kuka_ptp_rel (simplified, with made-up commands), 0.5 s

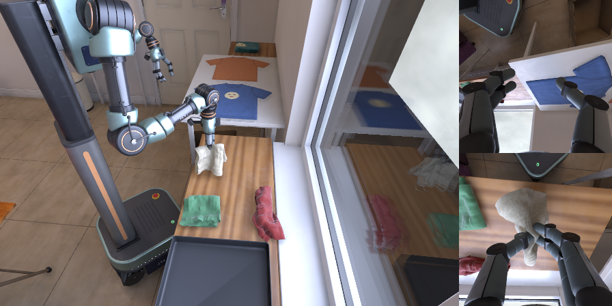R joints -18 16 119 16 -99 -48, 323 -289 146, 1 1 -100, 56 83 2, 0, tips 0 -9 145, 12 4 146, -12 4 147. L joints -8 23 124 44 -99 -131, 388 217 242, 14 -37 -92, 87 49 -7, 65, tips 0 42 145, 12 -40 146, -12 -40 146. Torso joints 826. Base. Camera -118 -1016 846, 45 60 -66, 81 -59 1

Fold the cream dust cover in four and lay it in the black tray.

R: PTP_REL {A1 0.47, A2 3.09, A3 5.90, A4 3.46, A5 -5.54, A6 3.53}
L: GRIP(64.6)
